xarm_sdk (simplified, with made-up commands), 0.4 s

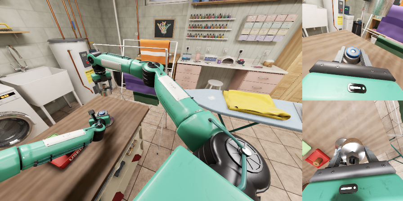R 789 -278 222, 0 1 -100, -4 -100 -1, 73. L 732 -192 90, 87 -45 -21, -46 -89 0, 47. Base. Camera 119 -64 577, 57 -58 -58, -71 -71 0
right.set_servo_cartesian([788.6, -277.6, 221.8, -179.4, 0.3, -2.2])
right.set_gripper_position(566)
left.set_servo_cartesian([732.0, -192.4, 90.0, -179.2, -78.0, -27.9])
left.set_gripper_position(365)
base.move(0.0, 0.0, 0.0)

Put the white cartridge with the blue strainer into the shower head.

right.set_servo_cartesian([788.4, -277.4, 222.2, -179.4, 0.3, -2.2])
right.set_gripper_position(462)
left.set_servo_cartesian([732.2, -192.2, 89.6, -179.1, -78.0, -28.0])
left.set_gripper_position(604)
base.move(0.1, 0.0, 0.0)
